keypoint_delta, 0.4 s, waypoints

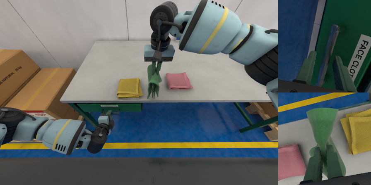R 76 295 353, 0 100 0, -100 0 -1, 9. L -188 573 266, 0 50 86, -2 -86 50, 31. Base. Head 0 52. Camera 1266, 0 79 61, 100 0 0

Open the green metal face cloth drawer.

R500500500495500499504500500 L500503506
